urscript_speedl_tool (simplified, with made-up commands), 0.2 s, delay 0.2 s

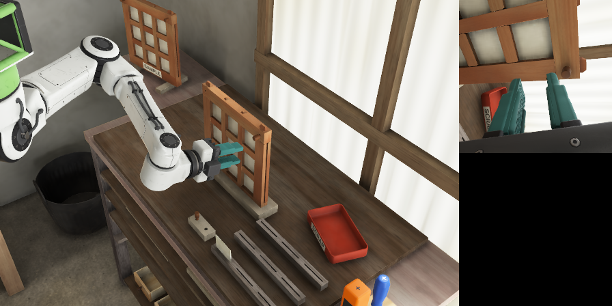R 10 876 1045, 79 25 56, 20 -97 14, 28. Base. Camera 1980, 0 64 77, 100 0 0

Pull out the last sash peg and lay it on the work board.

speedl(in_tool([-0.012, 0.052, 0.095, -0.36, 0.00, -0.02]), a=5)
rq_move(179)
set_base([0.000, 0.000, 0.00])
